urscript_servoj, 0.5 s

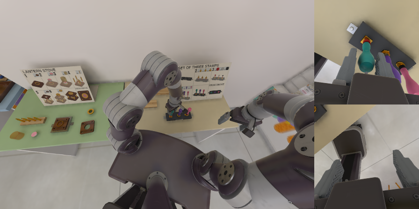R joints 19 -14 23 123 0 47 -20, 295 -272 276, 1 0 -100, 0 -100 0, 94. L joints -27 19 35 104 1 21 78, 358 32 103, 0 -1 -100, 78 -62 1, 37. Torso joints 786. Base. Camera 4 21 785, 47 17 -87, 33 -94 0
servoj([0.3395, -0.2449, 0.4035, 2.1422, 0.0022, 0.8276, -0.3413]) # right
rq_move(0) # right
servoj([-0.4782, 0.3277, 0.6169, 1.8137, 0.0195, 0.3734, 1.3581]) # left
rq_move(154) # left
set_torso([0.786])
set_base([0.000, 0.000, 0.0000])

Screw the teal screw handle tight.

servoj([-0.4820, 0.3280, 0.6126, 1.8199, 0.0060, 0.3677, 2.5412]) # left
set_base([0.000, 0.000, 0.0004])
